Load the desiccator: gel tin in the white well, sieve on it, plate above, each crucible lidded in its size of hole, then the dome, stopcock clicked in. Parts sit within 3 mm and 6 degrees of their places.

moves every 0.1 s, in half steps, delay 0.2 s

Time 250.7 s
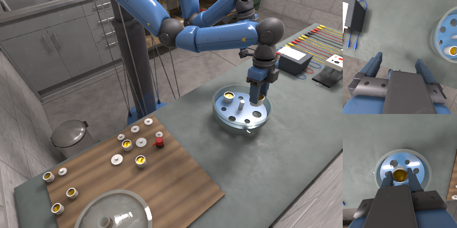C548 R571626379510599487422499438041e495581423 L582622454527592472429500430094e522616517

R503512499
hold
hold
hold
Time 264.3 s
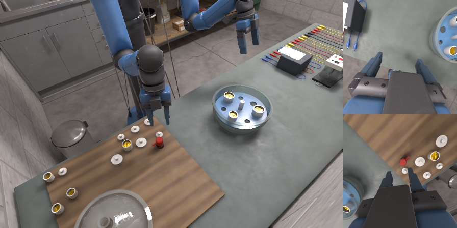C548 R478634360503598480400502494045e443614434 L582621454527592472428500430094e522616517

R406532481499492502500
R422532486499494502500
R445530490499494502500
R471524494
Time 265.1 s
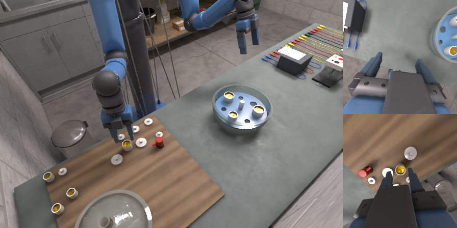C548 R448647354503599483401500483045e434616438 L582621454527592472429500430094e522616517

hold
hold
R500514500
R500532500
R500540500
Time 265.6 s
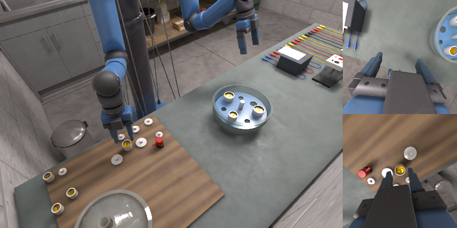C548 R448647354502599483401500484045e434616438 L582621454527592472429500430094e522616517

R500540500
R500530500
R500518500
R499508502
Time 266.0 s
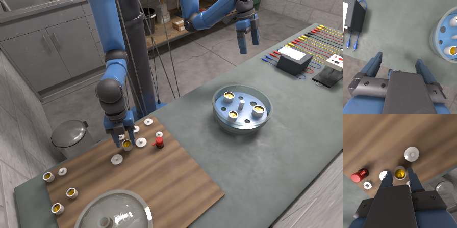C548 R448655354502599483401500484045e433617440 L582621454527592472429500430094e522616517

hold
R500498500
R500498500500500500483
hold
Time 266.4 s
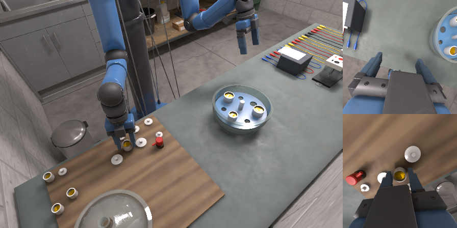C548 R447657354502599483401500484045e433617441 L582621454527592472429500430094e522616517

hold
hold
hold
hold
hold
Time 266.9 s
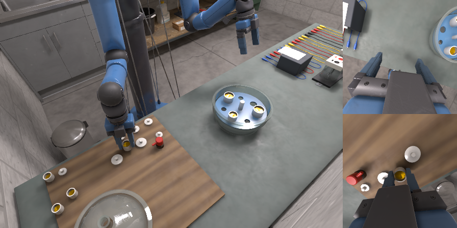C548 R448657354502599483401500484034e433617441 L582621454527592472429500430094e522616517

hold
R502478501
R506454501500498500500
R522430506500492500500
R544418512500486500500
R568424520498480499500
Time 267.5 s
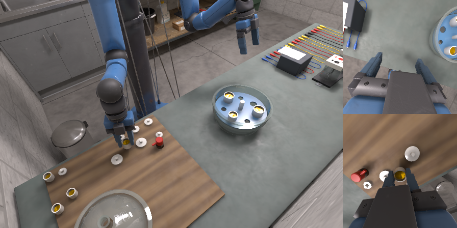C548 R448652354503598483401500483034e433617440 L582621454527592472429500430094e522616517

R585438526495476497500
R597452528493472496500 L500500500
R604462530493470496500
R605470531493468496500
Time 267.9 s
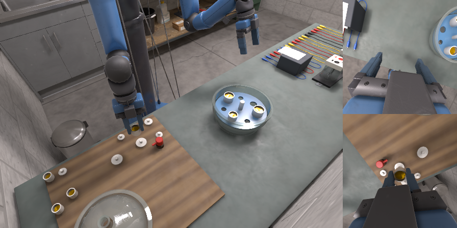C548 R462636358506598481405500469034e437616437 L582621454527592472429500430094e522616517

R607476532495468497500
R609482533497468498500
R609486533499466497500
R608490535503466499500
